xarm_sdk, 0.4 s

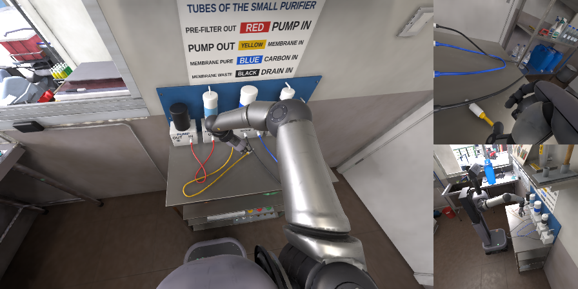R 509 -186 67, 26 -34 -90, -76 -65 2, 15, tips 14 20 90, 14 58 91, 5 37 62, -8 33 56. Base. Head -8 52. Camera 126 -11 608, 61 -8 -79, -14 -99 0
arm.set_servo_cartesian([508.7, -186.0, 66.7, 178.7, -25.3, -48.8])
arm.set_gripper_position(159)
arm.move_thumb(14.2, 19.9, 90.4)
arm.move_index(14.1, 58.5, 91.1)
arm.move_middle(5.4, 36.7, 62.2)
arm.move_ring(-8.2, 33.5, 55.8)
base.move(0.0, 0.0, 0.0)
head.move(-8.0, 52.0)

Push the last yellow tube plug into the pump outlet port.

arm.set_servo_cartesian([507.4, -212.2, 39.8, 180.0, -29.0, -59.0])
arm.set_gripper_position(161)
arm.move_thumb(14.7, 20.0, 90.3)
arm.move_index(14.0, 59.0, 91.0)
arm.move_middle(5.4, 36.8, 62.2)
arm.move_ring(-8.2, 33.4, 55.8)
head.move(-7.9, 52.0)
